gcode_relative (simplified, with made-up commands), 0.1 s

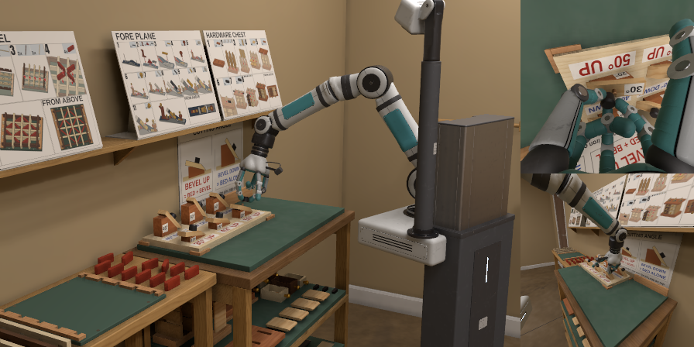R 562 334 915, 2 36 -93, 65 71 29, 20, tips 0 -16 146, 109 -35 131, 13 15 147, -11 15 148, 20 6 93. Base. Camera -1107 1687 1473, 74 -63 -22, -65 -76 0

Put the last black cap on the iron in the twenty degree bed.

G91 G1 X-1.2 Y2.3 Z0.1 A0.3 B-0.2 C0.0 S4.9
